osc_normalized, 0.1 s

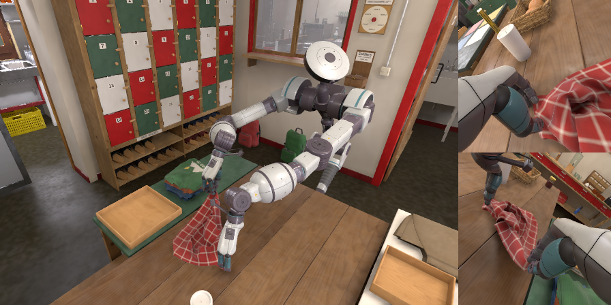R 887 -146 113, -1 -1 -100, 100 8 -1, 0, tips 22 47 154, 31 64 155, 6 62 154. L 1071 118 24, -12 -7 -99, -85 -51 14, 35, tips 21 -30 153, 30 -85 155, 6 -86 154. Base. Camera 1568 564 902, -64 -57 -51, -67 74 2

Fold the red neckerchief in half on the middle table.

[-0.016, -0.001, 0.002, 0.000, 0.000, 0.000, 1.00, 0.000, 0.000, 0.000, 0.000, 0.000, 0.000, 0.000, 0.000, 0.000, 0.000, 0.000, 0.000, 0.000, 0.000, 0.000, 0.37, 0.000, 0.000, 0.000, 0.000, 0.000, 0.000, 0.000, 0.000, 0.000, 0.000, 0.000, 0.000]
